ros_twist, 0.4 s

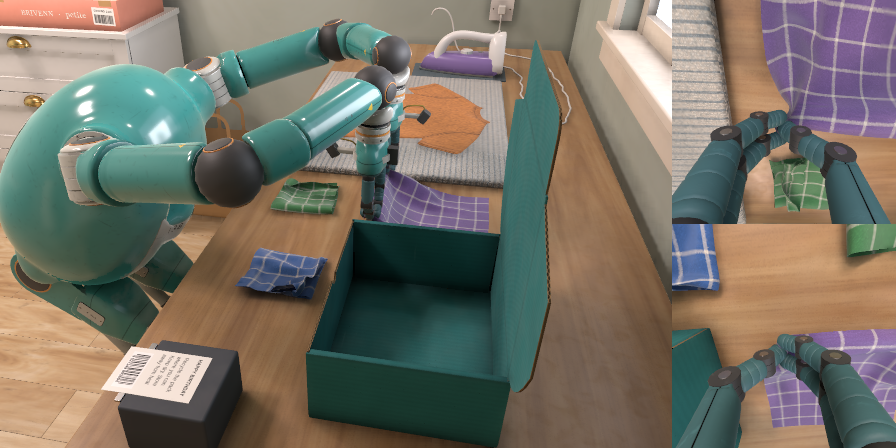R 565 -91 832, 0 2 -100, 0 100 2, 0, tips 0 -6 145, 12 2 147, -12 2 147. L 566 98 832, -1 -1 -100, 0 -100 1, 0, tips 0 3 144, 12 -5 146, -12 -3 146. Base. Camera 710 -1018 1382, -19 83 -53, 98 22 0

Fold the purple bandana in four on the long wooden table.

right_twist: {linear: {x: -0.083, y: -0.016, z: 0.059}, angular: {x: 0.00, y: 0.00, z: 0.00}}
right_gripper: {position: 0.000}
right_thumb: {thumb_x: 0.000, thumb_y: 0.000, thumb_z: 0.000}
right_index: {index_x: 0.000, index_y: 0.000, index_z: 0.000}
right_middle: {middle_x: 0.000, middle_y: 0.000, middle_z: 0.000}
left_twist: {linear: {x: -0.090, y: 0.014, z: 0.062}, angular: {x: 0.00, y: 0.00, z: 0.00}}
left_gripper: {position: 0.000}
left_thumb: {thumb_x: 0.000, thumb_y: 0.000, thumb_z: 0.000}
left_index: {index_x: 0.000, index_y: 0.000, index_z: 0.000}
left_middle: {middle_x: 0.000, middle_y: 0.000, middle_z: 0.000}
cmd_vel: {linear: {x: 0.000, y: 0.000}, angular: {z: 0.000}}
